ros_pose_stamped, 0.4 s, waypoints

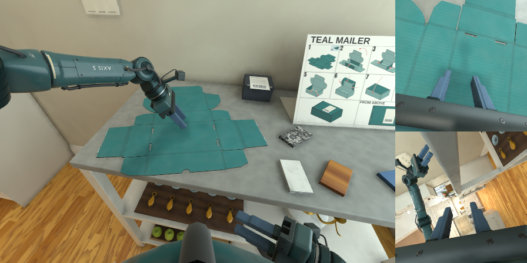R 257 -96 4, 53 83 -16, -24 -3 -97, 36. L 582 52 36, 5 -50 -86, -100 -9 0, 40. Base. Head 0 42. Camera 113 0 407, 74 0 -67, 0 -100 0
right_pose: {position: {x: 0.2568, y: -0.0960, z: 0.0039}, orientation: {x: -0.707, y: 0.282, z: -0.123, w: 0.637}}
right_gripper: {position: 0.0358}
left_pose: {position: {x: 0.5822, y: 0.0524, z: 0.0360}, orientation: {x: 0.713, y: -0.651, z: 0.194, w: 0.176}}
left_gripper: {position: 0.0401}
base: {forward: 0.0000, left: 0.0000, turn_left: 0.000}
head: {pan: -0.002, tilt: 0.733}

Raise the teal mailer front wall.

right_pose: {position: {x: 0.2576, y: -0.0961, z: 0.0042}, orientation: {x: -0.707, y: 0.282, z: -0.123, w: 0.637}}
left_pose: {position: {x: 0.5672, y: 0.0524, z: 0.0110}, orientation: {x: 0.713, y: -0.650, z: 0.194, w: 0.176}}
base: {forward: -0.0001, left: 0.0000, turn_left: 0.000}
head: {pan: -0.004, tilt: 0.732}
